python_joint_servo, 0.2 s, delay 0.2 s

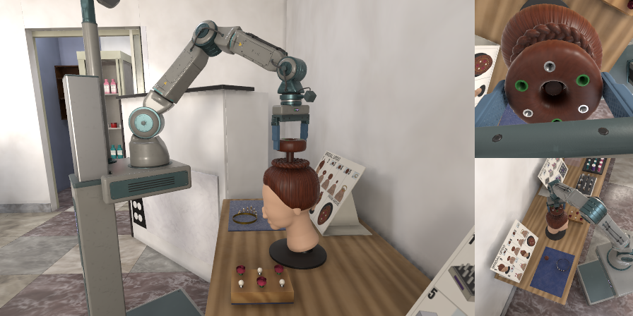R joints 29 35 -39 93 25 62 20, 358 -447 1075, 1 1 -100, -99 11 0, 98. Torso joints 594. Camera -260 -1018 1183, 58 80 -18, 81 -59 -2
arm.servo_j([0.513, 0.617, -0.684, 1.615, 0.440, 1.074, 0.356])
arm.gripper.move(0.098)
torso.move(0.594)

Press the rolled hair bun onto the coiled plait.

arm.servo_j([0.532, 0.664, -0.654, 1.650, 0.475, 0.998, 0.330])
arm.gripper.move(0.083)
